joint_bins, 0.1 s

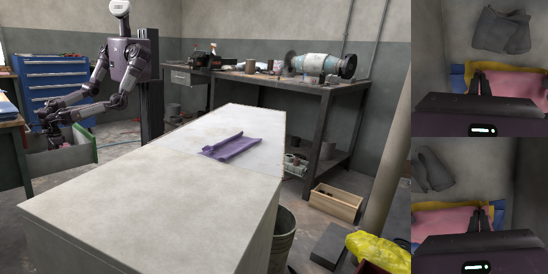R joints 29 -2 -20 51 -30 -74 47, 551 -77 530, 3 1 -100, 1 -100 0, 3. L joints 25 -3 -16 55 -16 -77 32, 551 92 531, 2 -1 -100, 1 -100 1, 4. Torso joints 591. Base. Camera 819 1631 1160, -63 -69 -34, -75 66 4

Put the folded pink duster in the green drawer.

129 128 130 124 128 132 126 3 129 127 131 123 127 132 126 7 128 128 128 128
